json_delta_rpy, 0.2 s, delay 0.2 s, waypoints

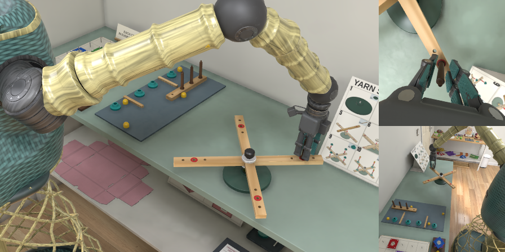R 800 -483 112, -4 3 -100, 98 22 -3, 30. Base. Camera -237 -1224 1109, 49 63 -60, 80 -60 2

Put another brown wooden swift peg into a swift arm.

{"arm": {"position": {"x": 0.2, "y": 7.1, "z": 72.2}, "rotation": {"roll": -0.1, "pitch": 0.0, "yaw": 0.0}}}
